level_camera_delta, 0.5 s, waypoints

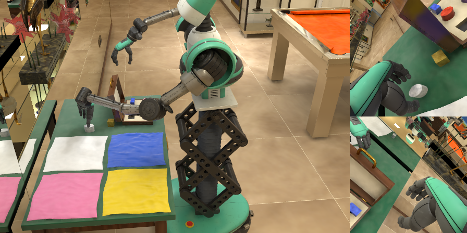R -282 779 1802, 0 100 1, -98 0 -19, 52, tips 15 13 125, 21 80 126, 4 80 126, -12 81 122, -28 83 109. L -421 946 1475, -13 99 -1, 11 0 -99, 53, tips 15 -13 124, 21 -80 125, 4 -81 125, -12 -82 122, -28 -83 110. Base. Camera 1806, 0 53 85, 100 0 0

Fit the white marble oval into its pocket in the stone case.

R500500500500500500499t500500500i500500500m500500500r500501500l500500500 L499514500500501499493t500496500i500502500m500502500r500504500l500503500 B500500500
